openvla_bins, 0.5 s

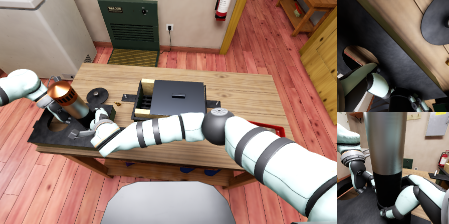R -279 38 574, -70 30 65, 9 -86 50, 51, tips 11 8 105, 21 73 105, 6 73 104. L -319 29 593, 95 29 15, 32 -78 -54, 0, tips 7 -42 99, 19 -46 105, 7 -51 108. Base. Camera 601, 1 -52 -85

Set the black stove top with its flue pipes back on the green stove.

129 123 119 128 125 126 115 128 128 128 128 128 128 128 128 128 129 124 120 128 126 125 2 128 128 128 128 128 128 128 128 128 128 128 128
